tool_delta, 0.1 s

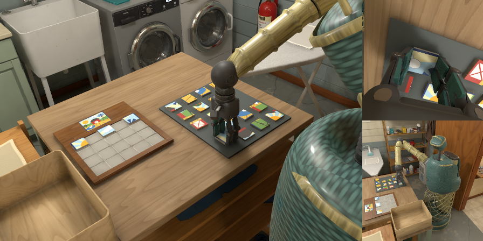R 91 764 939, 0 100 0, -64 0 77, 50. Base. Camera 794, -5 59 80, 100 8 0

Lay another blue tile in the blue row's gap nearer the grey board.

R502502490500500502496 B500500500
